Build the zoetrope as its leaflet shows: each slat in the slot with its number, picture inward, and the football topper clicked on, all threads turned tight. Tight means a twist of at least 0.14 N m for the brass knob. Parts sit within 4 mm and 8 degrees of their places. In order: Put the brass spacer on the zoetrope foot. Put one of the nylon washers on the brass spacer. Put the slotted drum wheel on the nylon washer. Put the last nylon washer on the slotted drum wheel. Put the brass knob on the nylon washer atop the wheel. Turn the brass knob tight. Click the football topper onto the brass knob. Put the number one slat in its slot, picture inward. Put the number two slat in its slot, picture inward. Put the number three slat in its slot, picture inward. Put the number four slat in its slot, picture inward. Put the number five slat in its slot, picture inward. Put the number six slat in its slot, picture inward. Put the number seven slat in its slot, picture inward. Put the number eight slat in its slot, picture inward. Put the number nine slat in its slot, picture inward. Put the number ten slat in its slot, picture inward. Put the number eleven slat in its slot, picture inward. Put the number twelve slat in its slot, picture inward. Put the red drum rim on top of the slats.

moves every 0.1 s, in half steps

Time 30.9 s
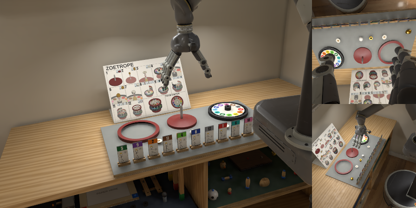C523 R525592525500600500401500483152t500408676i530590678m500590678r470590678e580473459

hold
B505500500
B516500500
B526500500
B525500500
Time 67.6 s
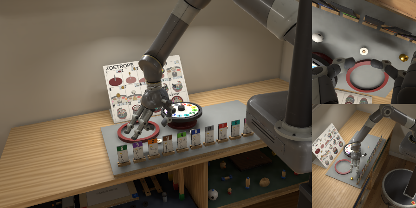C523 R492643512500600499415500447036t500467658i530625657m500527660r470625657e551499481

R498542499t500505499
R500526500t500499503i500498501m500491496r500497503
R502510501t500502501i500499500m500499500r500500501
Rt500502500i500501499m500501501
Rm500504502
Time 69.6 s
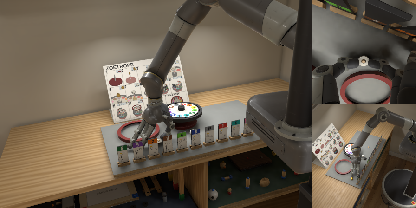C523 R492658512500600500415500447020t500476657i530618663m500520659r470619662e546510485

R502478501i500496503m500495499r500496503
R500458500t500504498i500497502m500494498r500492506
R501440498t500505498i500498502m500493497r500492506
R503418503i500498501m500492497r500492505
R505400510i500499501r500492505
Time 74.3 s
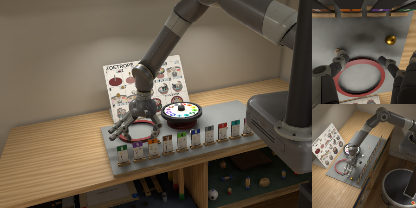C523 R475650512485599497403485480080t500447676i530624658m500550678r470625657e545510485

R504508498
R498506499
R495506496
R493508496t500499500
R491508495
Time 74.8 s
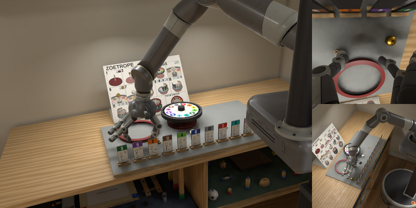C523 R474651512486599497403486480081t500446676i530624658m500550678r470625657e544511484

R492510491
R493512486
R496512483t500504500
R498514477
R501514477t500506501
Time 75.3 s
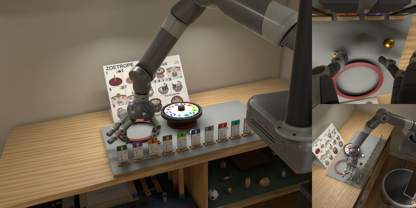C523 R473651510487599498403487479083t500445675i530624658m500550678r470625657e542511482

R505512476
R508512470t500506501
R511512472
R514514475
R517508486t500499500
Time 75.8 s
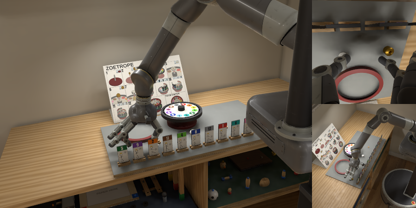C523 R475652504487599497403486479076t500452676i530624658m500550678r470625657e543508481

R519508485
R522506487t500496501
R523506491499502502500t500494501
R525506495t500493501
R524506497
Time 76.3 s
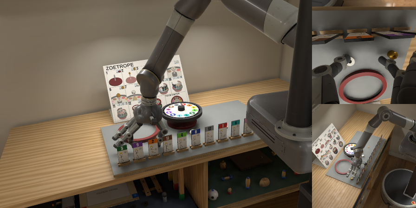C523 R481653502486599497403486480078t500449676i530624658m500550678r470625657e545505480

R516496500t500494500
R504480501t500503498m500496499
R503470500t500511490m500488488
R506468502t500512489m500488487
R514480505501500496500t500512486m500488485
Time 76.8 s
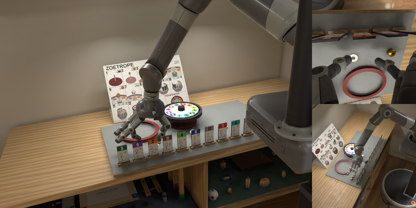C523 R483646502486599497403486480057t500457668i530624658m500538667r470625657e548501480

R523498504501500490500t500512488m500490491
R526506504502500489500m500490495
R526508507504500490500t500505496m500498498
R526508504502500489500t500503499m500496499
R524510505502500489500t500503501m500497500
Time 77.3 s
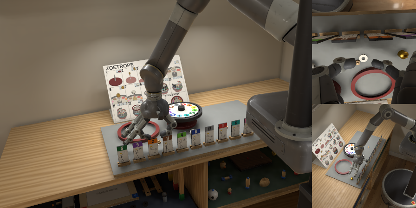C523 R490648503496600499402496480036t500469656i530624658m500528660r470625657e546500478

R524510505502500491500t500495505m500496499
R523508504502500491500t500506498i500498502m500485494r500497503
Rt500504499i500500499m500496499r500499500
R503500500t500510496i500498502m500491497r500497503
R502500501t500500501i500503497m500508504r500502498
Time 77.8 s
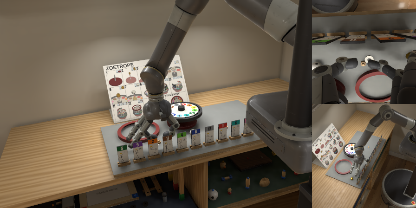C523 R494650504501600500402501480020t500474656i530620661m500518657r470622659e545501476

Rt500499501m500507503
hold
hold
Ri500504496
R503500500
hold
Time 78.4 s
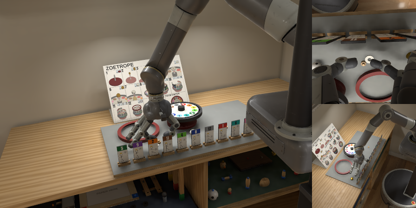C523 R494650504501600500402501480030t500472658i530622660m500525660r470624657e545501476

Ri500505496
R500500500
Ri500503497
R496500502500508500500
R490500505500522500500
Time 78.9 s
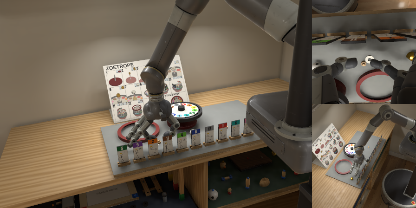C523 R494650505501600500402501482030t500472658i530625656m500525660r470624657e544501476

R484500510500538500500
R478500513500554500500
R478500513500556500500
R482500511500542500500
R491500508500524500500
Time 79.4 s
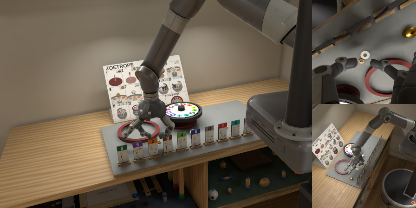C523 R489650508501600500403501526030t500472658i530625656m500525660r470624657e540504474

R497500500500510500500
hold
R500498500
hold
hold
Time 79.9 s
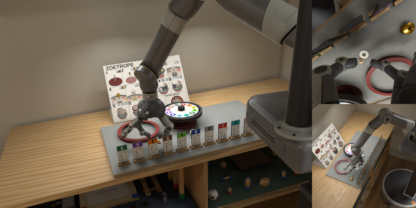C523 R488650508501600500405501530030t500472658i530625656m500525660r470624657e539504473

R500512500
R502526501
R502532501
R499532502
R500528500
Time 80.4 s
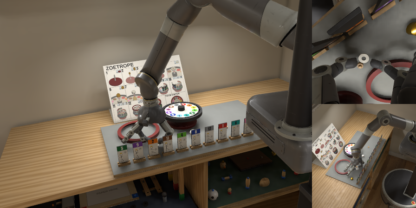C523 R488657508501600499405502530030t500472658i530625656m500525660r470624657e537509475

R501522498t500504500m500496500
R501514498t500505500m500495500
R500506500m500495500
Rt500504500m500495500
Rt500499500i500499501m500499500
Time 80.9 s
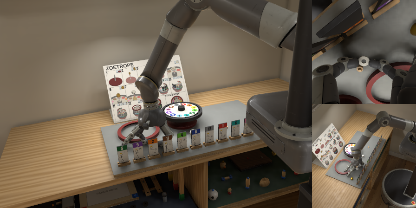C523 R488660508501600500405501530022t500476658i530625656m500521660r470624657e536511476

Rt500500499i500496503m500497498r500497502
Rt500501498i500493506m500495497r500493506
R500498500t500503498i500493506m500495498r500492506
R500488500t500503499i500492506r500492506
R502474501500500500500i500492506m500496499r500492506
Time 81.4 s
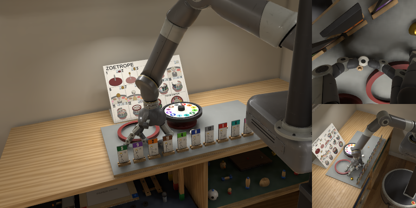C523 R488658508501600500405501530020t500476657i530616664m500519659r470616664e537510475

R502456501i500492506r500492505
R505444504t500503499i500492505r500492505
R519438527i500492505m500495499r500492505
R536440556i500492505
R551454576i500492504m500495498r500495503
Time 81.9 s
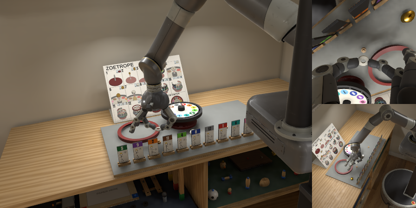C523 R494642516501600500405501530020t500476658i530605671m500519660r470605671e544500475

R557470587r500494503
R559476591e538498536
R559476591
R560474589
R560474589
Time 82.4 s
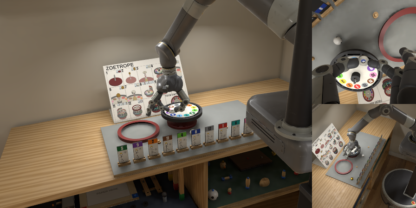C523 R510635541501600499405501530020t500476658i530600673m500519660r470600673e556499485

R555478583
R546480572
R533484553
R522490532
R511496515
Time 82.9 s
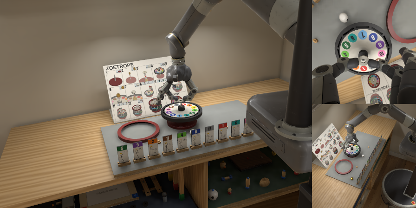C523 R520631557501600499405501530020t500476658i530600673m500519660r470600673e563501492

hold
hold
hold
R500506500499500502500
R500514500497500503500
R500516500
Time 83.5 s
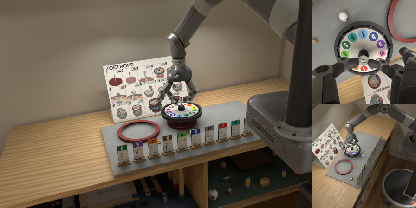C523 R520632557500600499405501530020t500476658i530600673m500519660r470600673e564502493

R498514499500500503500
R500514497
R501516498
R502516501
R500514500
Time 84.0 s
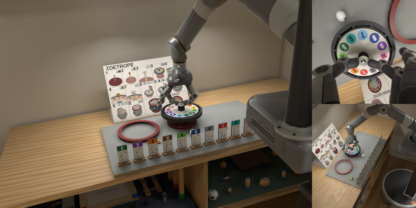C523 R520637557499600498405499530020t500476658i530600673m500519660r470600673e564505495

hold
R500500500
hold
hold
R500500500t500502500m500497499
R500502500t500499500m500499500
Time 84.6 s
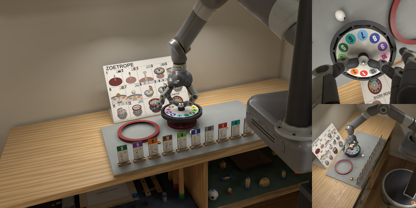C523 R520638557499600499405499530020t500476658i530600673m500519660r470600673e564505495

Rt500498500m500502500
Rt500497500m500503500
Rt500495500i500506497m500507500r500506497
Rt500497500i500515491r500513493
Ri500518489r500515491
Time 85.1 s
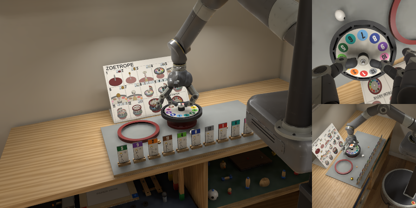C523 R520638557499600499405499530030t500472658i530609668m500525660r470609669e564505495

R500498500i500516489r500514490
R500488500i500510492r500512491
R500476500i500507495r500509493
R501466498
R501464498i500503498
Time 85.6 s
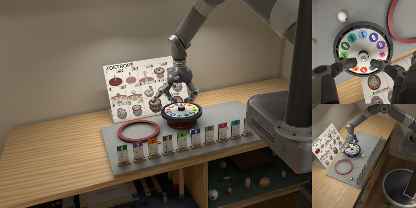C523 R520632557499600499405499530031t500471658i530624657m500526660r470623658e565502494

R500468500r500501499
R500476500r500501499
R500486500
hold
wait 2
Rt500498503m500503503
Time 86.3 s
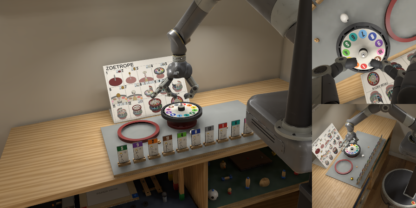C523 R520628557499600499405499530031t500471658i530625657m500526660r470624657e566499492

Rt500486513m500516513
Rt500463520m500540519
Rt500448516m500549515
Rt500454507m500542506
Rm500528498
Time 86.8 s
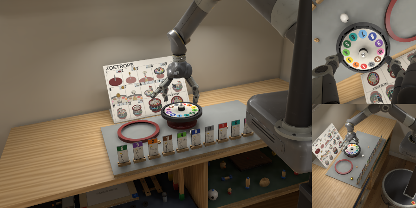C523 R520628557499600499405499530130t500423679i530625657m500576681r470624657e566499492

Rt500484496
hold
hold
R488504489t500506499m500491500
R474508475t500511500m500488500
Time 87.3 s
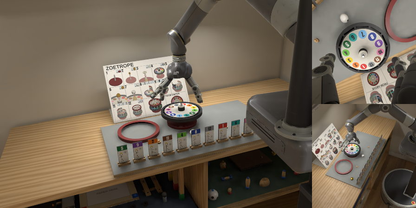C523 R519628556499600499405499530152t500410676i530625657m500587678r470624657e565500492

R459510459t500512500m500488500
R448512450t500510500m500489500
R444514446t500508500m500489500
R442516444502500501500t500506500m500489500
R442516444t500506500m500489500
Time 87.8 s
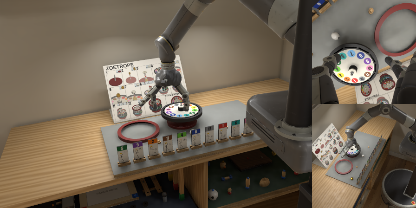C523 R505632542499600499405499530119t500425677i530625657m500568678r470624657e557499486

R444514446t500507499m500489500
R444514446t500508499m500489500
R442514444t500508499m500488500
R442514444502500501500t500508500m500488500
R444514446t500509500m500488500
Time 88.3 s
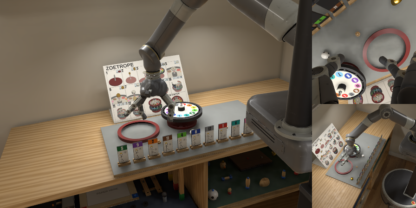C523 R489636527498600500405498530092t500436676i530625657m500551678r470624657e547501480

R444516446t500510500m500488500
R442516444500500503500t500510500m500488500
R442514444t500510500m500488500
R444514446t500510500m500495500
R444514446t500512500m500494500
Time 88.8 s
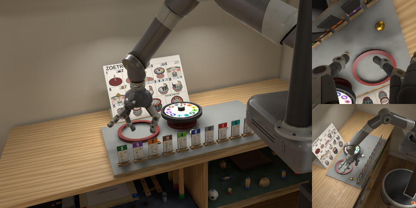C523 R473640512497600500405497530062t500449676i530625657m500534678r470624657e538505473

R444514446502500501500t500512500
R444514446t500512500
R447514448t500512500
R459512459t500508498i500498501m500487496r500498502
R471508472502498501500t500503500i500499500m500499500r500501500
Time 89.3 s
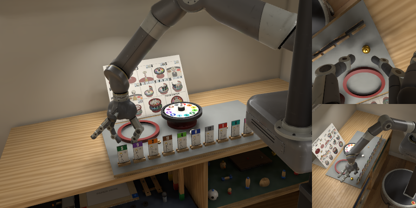C523 R459644497497600501405497530040t500465676i530624658m500528678r470624657e529511465

R485502487t500507499i500499500m500491498r500499501
Rt500502501i500502498m500506502r500501499
Ri500502499m500505501
Rr500503497
hold
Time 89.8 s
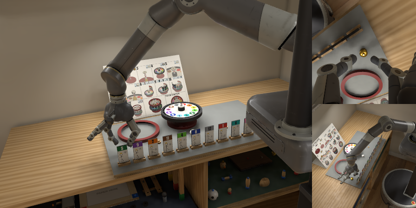C523 R457645496497600501405496530038t500468676i530626656m500529678r470622659e528512464

hold
R500512500499504502500
R500524500500506500500r500504496
R500532500500506500500
R497530500
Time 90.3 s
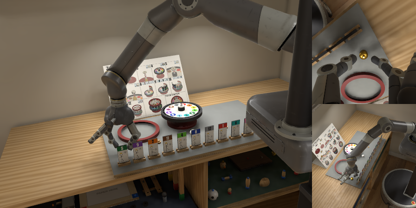C523 R456649496497600501406496533039t500468676i530625657m500530678r470622659e526515464

R500528500e490520499
R500522500t500505500m500496500r500503498e491516498
R500514500t500511500m500489500e494510498
R500506500t500504499i500499501m500494499r500501499
Rt500510497i500496504m500487496r500496504
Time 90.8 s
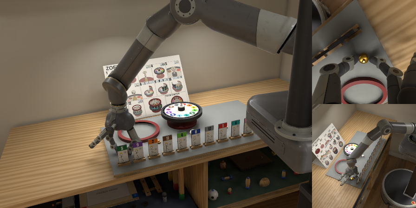C523 R456654496496600501406496533026t500474676i530625657m500523678r470624658e525518464

Rt500514495i500492507m500481492r500493506
R500502500t500515495i500491507m500480493r500493506
Ri500492507r500492506
Ri500492506r500492506
Ri500492505r500492506
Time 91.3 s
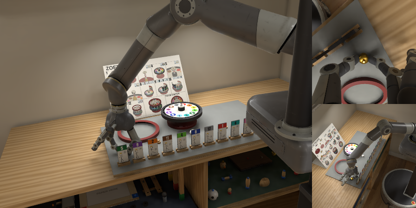C523 R456655496496600501406496533022t500475675i530614666m500521677r470614666e525519464

R500498500i500492505r500492505
R500488500i500493504r500494504
R500470500i500492504
R500446500i500493504r500496502
R502426501i500494503r500497501
